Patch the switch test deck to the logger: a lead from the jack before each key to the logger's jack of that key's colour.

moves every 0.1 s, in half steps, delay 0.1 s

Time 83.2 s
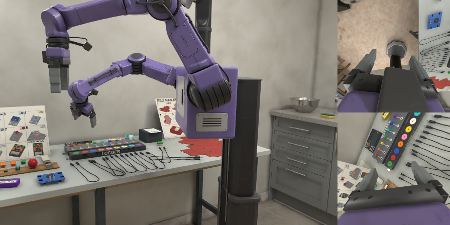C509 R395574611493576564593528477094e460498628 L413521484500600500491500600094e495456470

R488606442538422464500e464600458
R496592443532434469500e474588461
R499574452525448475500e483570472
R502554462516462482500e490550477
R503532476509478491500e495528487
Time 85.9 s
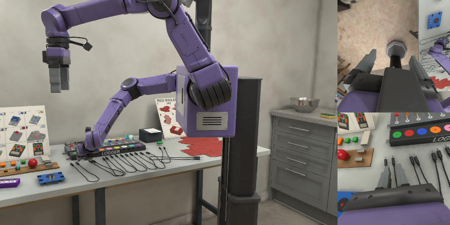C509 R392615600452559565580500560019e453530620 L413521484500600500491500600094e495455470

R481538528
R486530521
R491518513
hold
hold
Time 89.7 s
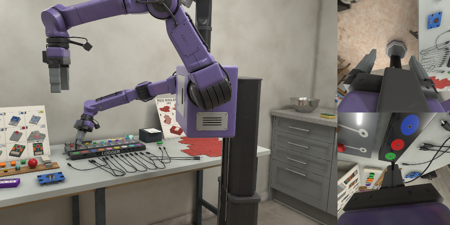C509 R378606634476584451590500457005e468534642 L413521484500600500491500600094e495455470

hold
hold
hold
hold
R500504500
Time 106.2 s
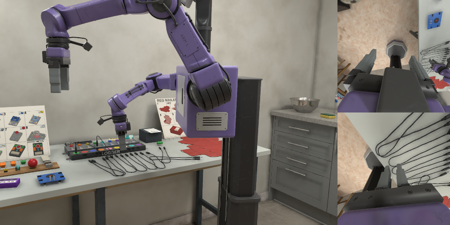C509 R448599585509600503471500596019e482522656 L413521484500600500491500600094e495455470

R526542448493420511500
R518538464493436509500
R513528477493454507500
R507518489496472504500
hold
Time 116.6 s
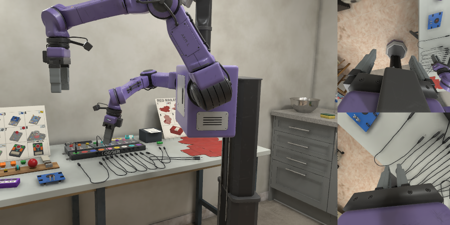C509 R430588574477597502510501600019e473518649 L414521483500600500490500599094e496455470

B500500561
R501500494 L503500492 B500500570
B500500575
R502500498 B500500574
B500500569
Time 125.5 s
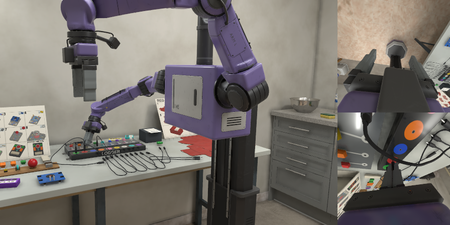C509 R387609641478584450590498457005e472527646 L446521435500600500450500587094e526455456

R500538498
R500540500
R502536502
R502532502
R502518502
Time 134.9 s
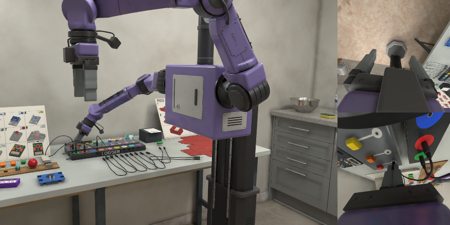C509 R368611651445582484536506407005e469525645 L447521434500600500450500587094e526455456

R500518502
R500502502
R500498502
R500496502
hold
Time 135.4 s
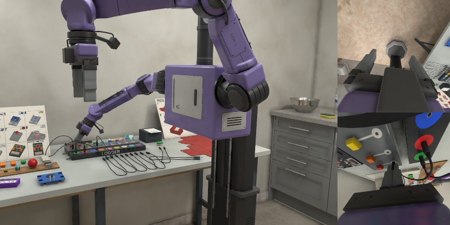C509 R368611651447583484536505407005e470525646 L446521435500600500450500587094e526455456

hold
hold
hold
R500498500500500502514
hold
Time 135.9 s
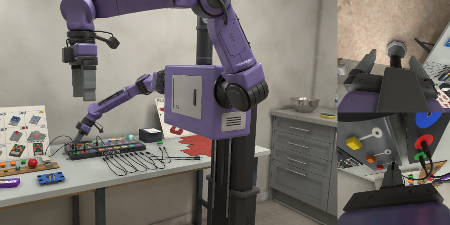C509 R368611651448584484537505407005e469525646 L446521435500600500450500587094e526455456

R502498500
hold
R506488499
R518468498500500498500
R537448494505488489500
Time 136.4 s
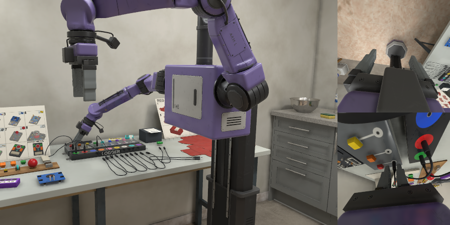C509 R369610651447583484537505407019e470525646 L446521435500600500450500587094e526455456

R554436486513466471500
R569436475523444456500
R578444464530432449500
R587456455536428450500
R594468448541428454500
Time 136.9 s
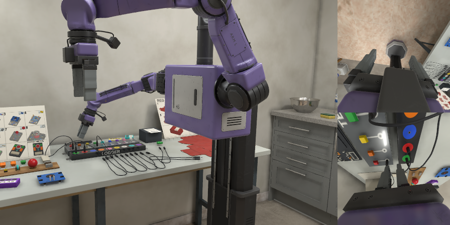C509 R380599648469593483559505420019e476522648 L446521435500600500450500587094e526455456

R601476443547428459500
R603486439550428463500
R604496435552428469500
R602508433553428476500
R600520432556426482500
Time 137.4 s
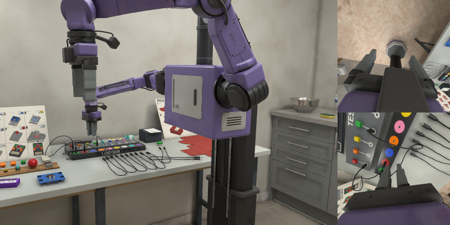C509 R400594636500600508592503461019e479518649 L446521435500600500450500587094e526455456

R596530434558426488500
R591542440557426494500
R583550445556428500500
R570558451554432506500
R555560460547436511500
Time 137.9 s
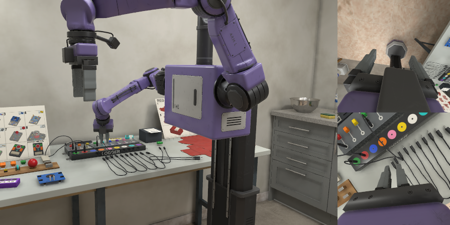C509 R419601623493588547599501514019e478516649 L446521435500600500450500587094e526455456

R537554472537446512500
R524542483525460511500
R513526491515476508500
hold
R502504498
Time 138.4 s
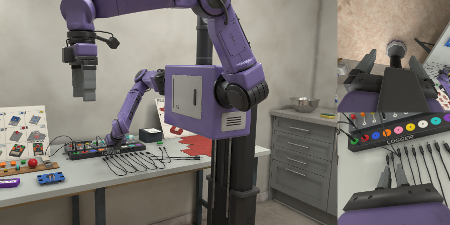C509 R427611617467572561588500548019e468519645 L446521435500600500450500587094e526455456

hold
hold
R490510515511500507494
R483518530523500513500
R475526542530500517500
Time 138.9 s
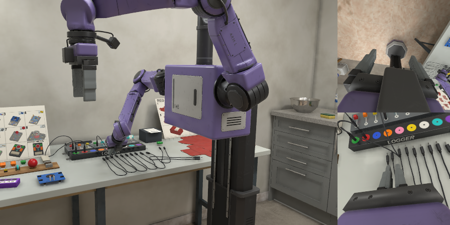C509 R427612618464568563587500550013e467519645 L446521435500600500450500587094e526455456

R473528545530502517500
R473534541523500513500
R478538538513500507500
R483538530
R487530523
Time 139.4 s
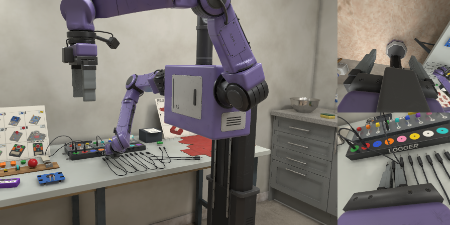C509 R422619627458553574587500549013e457525639 L446521435500600500450500587094e526455456

R493518511
hold
hold
hold
R502500500500500500487
hold
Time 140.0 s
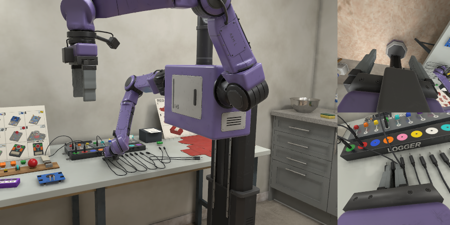C509 R420622629458553574587500549013e456526638 L446521435500600500450500587094e526455456

R500500500
hold
hold
hold
R507494491490500495500
R512484481477500487500
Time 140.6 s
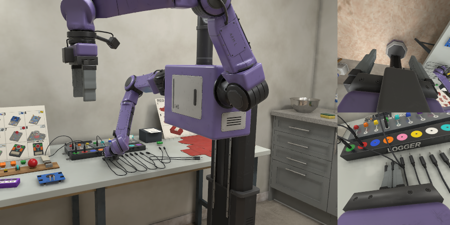C509 R420622629458553574587500549005e456526638 L446521435500600500450500587094e526455456

R515462475458502477500
R510436479443504468500
R501408488435506465500e656424561
R490386499433508467500
R476374514435512469500
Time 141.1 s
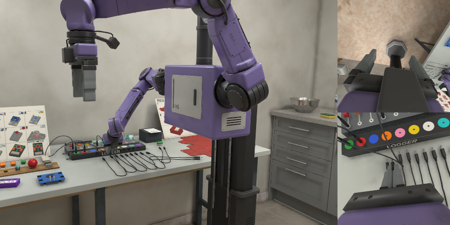C509 R422611625473581552588499547005e474516648 L446521435500600500450500587094e526455456

R467370527437516471500
R456374537437520473500
R447384546436524475500
R437402558436532479500
R430426567435538483500
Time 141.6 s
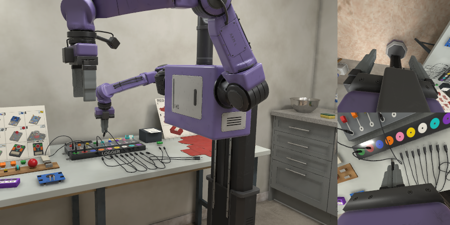C509 R415586632496599513594499535005e494511651 L446521435500600500450500587094e526455456

R428460571437544487500
R432496571439550491500
R443536564442556496500
R453570557448560500500
R469598545455564505500
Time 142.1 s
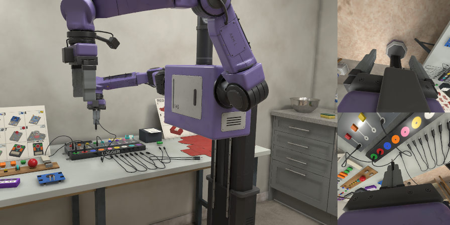C509 R401582646501595467600500501005e483514650 L446521435500600500450500587094e526455456

R482614534463566508500
R493614523473560507500
R501600512481550506500
R502568496492532503500
R502538482
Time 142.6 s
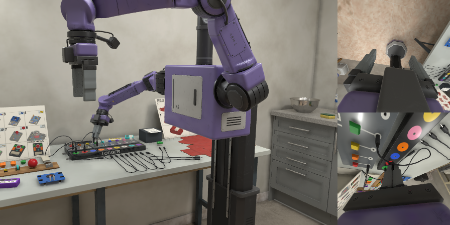C509 R397603652479584450592500461005e478521649 L446521435500600500450500587094e526455456

R501514470500506500500
R500504466
R499504474
R500510486
R500516496
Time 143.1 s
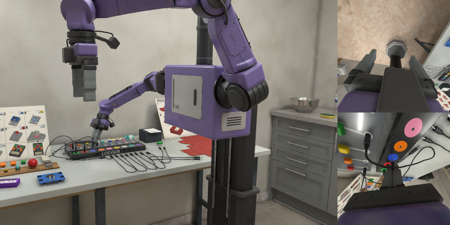C509 R397606647476584451590500457005e480521649 L446521435500600500450500587094e526455456

R500520500
R500514500
hold
hold
hold
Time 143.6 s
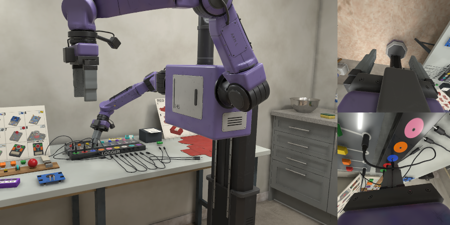C509 R397608646475583450590501456005e479522649 L446521434500600500450500587094e526455456

hold
hold
R498504502503500488500
R496494502504500482500
R498492502504500482500
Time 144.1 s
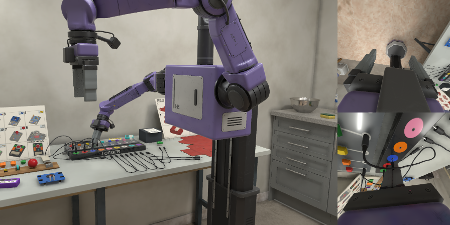C509 R397608646477584450590498456005e479522649 L446521434500600500450500587094e526455456

R502494500501500490500
hold
R506500499
R504508500
R500516500
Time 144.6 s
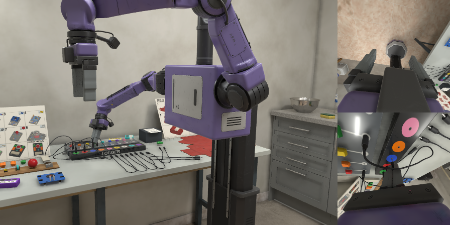C509 R397607646483585451590493456005e477521648 L446521435500600500450500587094e526455456

R500516500
hold
hold
hold
hold
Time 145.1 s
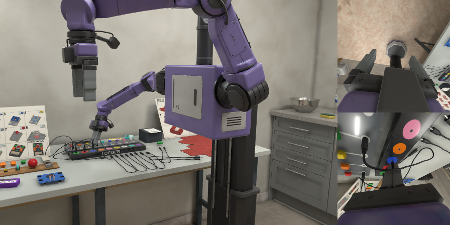C509 R397609646482585451590494456005e476521648 L446521435500600500450500587094e526455456

R500516500
R500530500
R500538500
R502540500
R502534500
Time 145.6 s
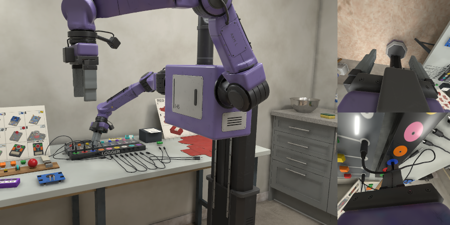C509 R397611646481584450590494456005e474522648 L446521434500600500450500587094e526455456

R502532500
R502516500
R502500500
R502496500
hold
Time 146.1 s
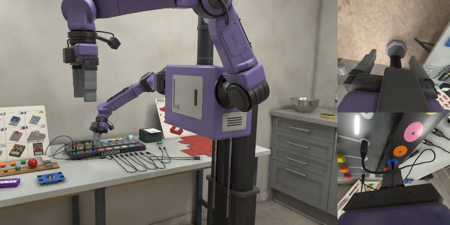C509 R397611646482585450590494456005e474522648 L446521435500600500450500587094e526455456

R500496500
hold
hold
hold
R502496500500500500514
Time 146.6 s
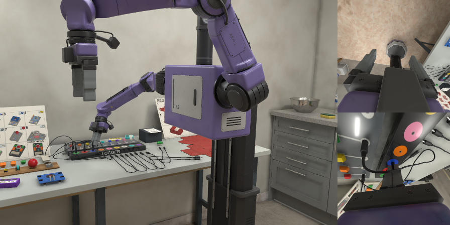C509 R397611646483586451590493456005e475522648 L446521435500600500450500587094e526455456

hold
hold
hold
R500488502
R503466506502500500500
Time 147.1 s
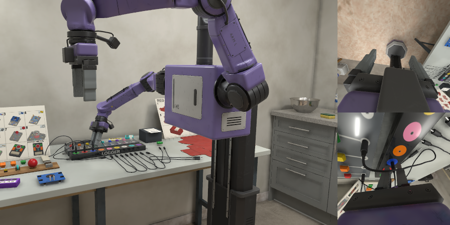C509 R398610647483586451590493456019e475521648 L446521435500600500450500587094e526455456

R505444507515508494500
R510430503534520482500
R505430490553532472500
R500438478562540463500
R496454463565542459500
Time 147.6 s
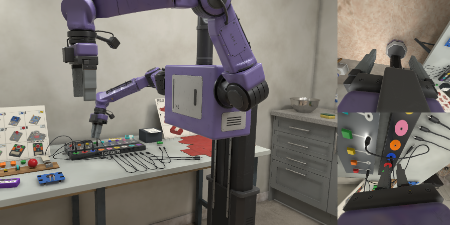C509 R399599647488595471583494445019e481515650 L446521435500600500450500587094e526455456

R493474453562544452500
R492494447558544450500
R492514443552546445500
R494532443549546441500
R494550445545546439500
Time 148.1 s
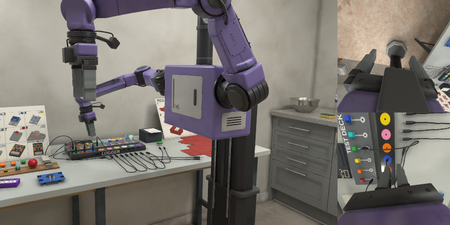C509 R397595637520597511560497420019e467513645 L446521435500600500450500587094e526455456

R495564451539544438500
R496574461533540441500
R497568472525532452500
R498552482516524466500
R501530490510514481500
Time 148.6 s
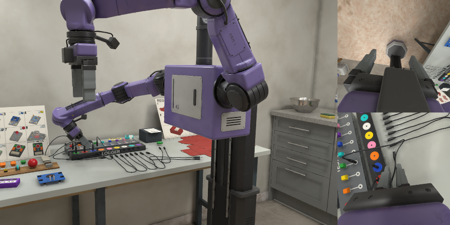C509 R396609628562575521533499406019e441533622 L445521435500600500450500587094e526455456

R502514496
hold
R502502500500500500500
hold
R500500500
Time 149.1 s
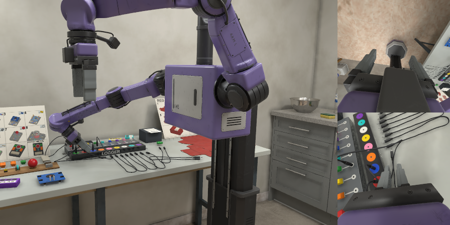C509 R397611628568571520529500404019e436539612 L446521435500600500450500587094e526455456

hold
R500498498500498500503
R501498488500488498500
R505500474500476498500
R504504462503458492500
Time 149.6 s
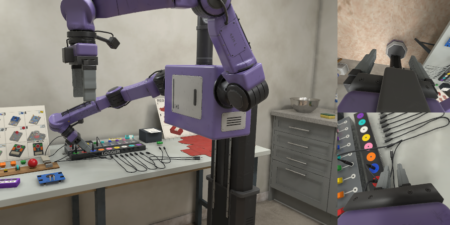C509 R397611627567571522532500405022e436539612 L446521435500600500450500587094e526455456

R503510456507446489500e500508496
R498516460510438485500e494520479
R495524469512434483500e497526475
R497530488514432483500
R502534504516434486500
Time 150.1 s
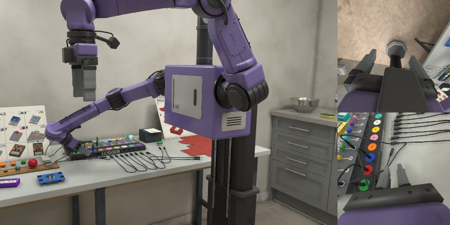C509 R397614619558563552566500425022e436540611 L446521435500600500450500587094e526455456

R515532530515452488500
R527528551513472491500
R532520560
R531512552
R524506537
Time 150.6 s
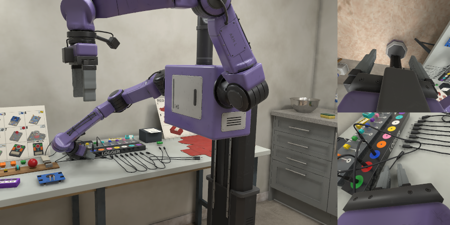C509 R400620627546553571584500446022e439543613 L446521435500600500450500587094e526455456

R519504528
R514506520
R510510515
hold
R502504504500500500478
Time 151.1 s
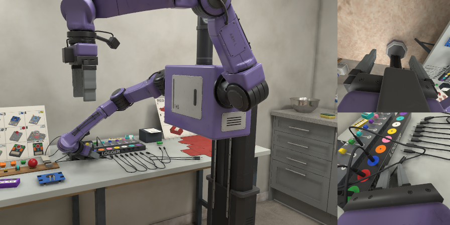C509 R404622632546553571584500446022e441542618 L446521435500600500450500587094e526455456

hold
hold
hold
hold
hold
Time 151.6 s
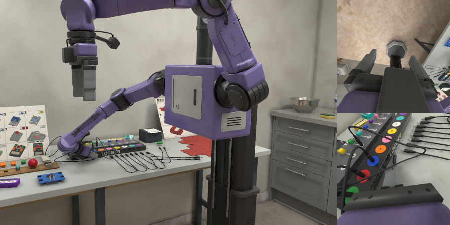C509 R404622632546553571584500446001e441542618 L446521435500600500450500587094e526455456

hold
hold
hold
hold
R502500498e504506502
